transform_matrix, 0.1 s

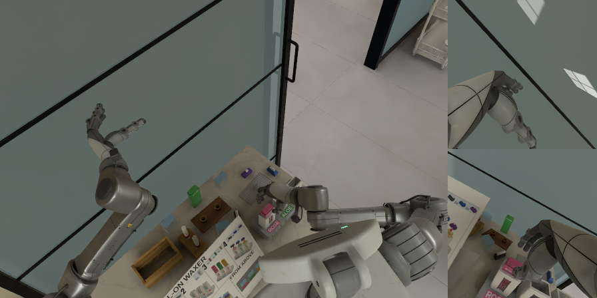R 492 -128 190, 14 26 -96, 89 39 23, 44, tips 13 19 134, 26 80 136, 7 79 135, -11 44 71. L 662 224 729, 71 -70 -8, -70 -71 -1, 104, tips 9 10 133, 25 -112 135, 7 -113 135, -11 -113 131. Base. Camera -34 181 1438, 55 -18 -82, -41 -91 -8
right matrix: -0.437 0.889 0.137 0.492 0.883 0.395 0.255 -0.128 0.173 0.232 -0.957 0.190; gripper: 0.044; thumb: 0.013 0.019 0.134; index: 0.026 0.080 0.136; middle: 0.007 0.079 0.135; ring: -0.011 0.044 0.071
left matrix: 0.050 -0.701 0.711 0.662 -0.069 -0.713 -0.698 0.224 0.996 -0.014 -0.084 0.729; gripper: 0.104; thumb: 0.009 0.010 0.133; index: 0.025 -0.112 0.135; middle: 0.007 -0.113 0.135; ring: -0.011 -0.113 0.131
base: 0.000 0.000 0.000

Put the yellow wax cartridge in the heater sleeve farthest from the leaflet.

right matrix: -0.580 0.810 0.090 0.492 0.796 0.539 0.276 -0.128 0.175 0.231 -0.957 0.220; gripper: 0.042; thumb: 0.014 0.021 0.134
left matrix: 0.050 -0.701 0.711 0.662 -0.070 -0.713 -0.698 0.224 0.996 -0.015 -0.084 0.729
